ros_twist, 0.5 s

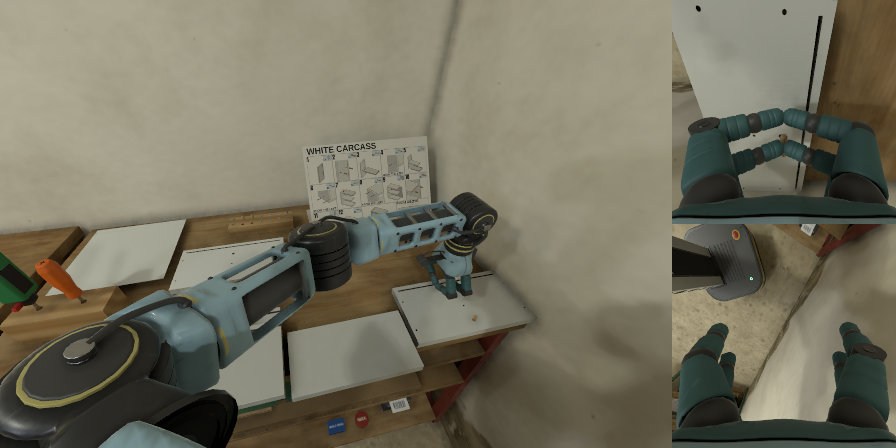R 346 -228 191, 0 0 -100, 97 -24 0, 112, tips 19 -66 131, 19 66 131, -19 66 131, -19 -66 131. L 599 79 47, 0 0 -100, 65 76 0, 0, tips 19 6 109, 19 -7 108, -19 -7 108, -19 7 108. Base. Head 37 38. Camera 124 50 555, 63 47 -61, 60 -80 0

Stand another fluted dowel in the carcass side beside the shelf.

right_twist: {linear: {x: 0.000, y: 0.000, z: 0.000}, angular: {x: 0.00, y: 0.00, z: 0.00}}
right_gripper: {position: 0.112}
right_thumb: {thumb_x: 0.000, thumb_y: 0.000, thumb_z: 0.000}
right_index: {index_x: 0.000, index_y: 0.000, index_z: 0.000}
right_middle: {middle_x: 0.000, middle_y: 0.000, middle_z: 0.000}
right_ring: {ring_x: 0.000, ring_y: 0.000, ring_z: 0.000}
left_twist: {linear: {x: 0.000, y: -0.001, z: 0.049}, angular: {x: 0.00, y: 0.00, z: 0.00}}
left_gripper: {position: 0.000}
left_thumb: {thumb_x: 0.000, thumb_y: 0.000, thumb_z: 0.000}
left_index: {index_x: 0.000, index_y: 0.000, index_z: 0.000}
left_middle: {middle_x: 0.000, middle_y: 0.002, middle_z: -0.001}
left_ring: {ring_x: 0.000, ring_y: -0.003, ring_z: -0.001}
cmd_vel: {linear: {x: 0.000, y: 0.000}, angular: {z: 0.000}}
head: {pan: 0.00, tilt: 0.00}
